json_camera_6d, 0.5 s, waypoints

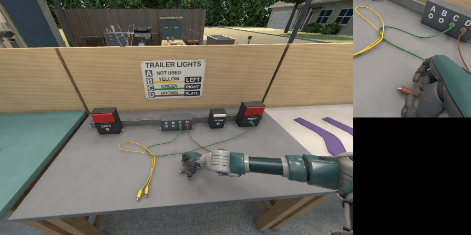R 38 248 624, -39 79 46, -28 -58 76, 14, tips 17 26 106, 17 67 107, 7 43 74, -10 40 66, -21 39 60. Base. Camera 591, 0 -80 -60
{"arm": {"position": [0.038, 0.248, 0.624], "rotation": [-0.874, -0.167, -0.456, -0.285, -0.584, 0.760], "gripper": 0.014, "thumb": [0.017, 0.026, 0.106], "index": [0.017, 0.067, 0.107], "middle": [0.007, 0.043, 0.074], "ring": [-0.010, 0.040, 0.066], "little": [-0.021, 0.039, 0.060]}, "base": [0.000, 0.000, 0.000]}

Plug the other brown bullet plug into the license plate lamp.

{"arm": {"position": [0.035, 0.265, 0.635], "rotation": [-0.875, -0.168, -0.454, -0.281, -0.587, 0.759], "gripper": 0.014, "thumb": [0.017, 0.026, 0.106], "index": [0.017, 0.067, 0.107], "middle": [0.007, 0.044, 0.074], "ring": [-0.010, 0.040, 0.065], "little": [-0.021, 0.039, 0.060]}, "base": [0.000, 0.000, 0.000]}
